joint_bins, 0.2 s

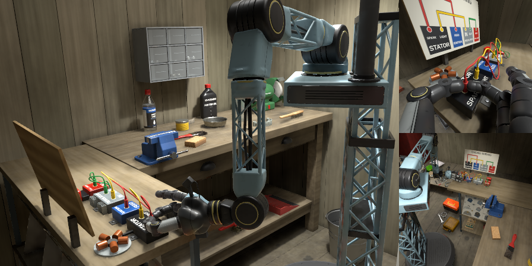R joints -71 77 7 93 71 -81 79, 472 624 51, 98 6 -20, 5 -100 -2, 4, tips 0 -15 157, 30 97 175, 0 12 159, -30 102 174. Torso joints 716. Base. Camera 33 1384 510, 34 -91 -25, -94 -34 -4

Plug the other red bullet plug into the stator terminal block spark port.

126 125 126 130 130 130 129 0 128 128 128 128 127 128 128 128 128 128 128 128 128 128 128 128
